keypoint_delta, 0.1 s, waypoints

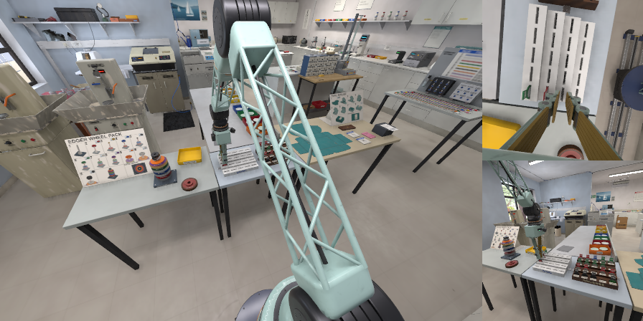R -112 694 816, 1 100 0, 33 0 -95, 18. Camera 786, 0 65 76, 100 0 0

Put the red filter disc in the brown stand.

R502510501496499499496499499
